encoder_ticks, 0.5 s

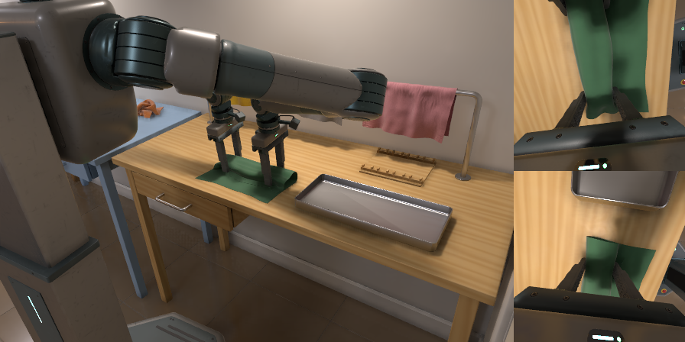R joints 64 50 -93 118 60 -78 -11, 499 -249 820, 8 -1 -100, -99 13 -8, 63. L joints 76 6 -106 95 -111 74 -2, 522 -73 821, 8 -1 -100, -99 13 -8, 63. Torso joints 778. Base. Camera -428 -751 1419, 75 46 -48, 48 -87 -8
2781,2613,991,3389,2729,1164,1928,63,2916,2118,837,3133,786,2885,2020,63,778,0,0,2048

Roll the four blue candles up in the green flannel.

2743,2634,970,3492,2457,1147,2056,57,2923,2118,785,3246,543,2921,2199,56,779,0,0,2048
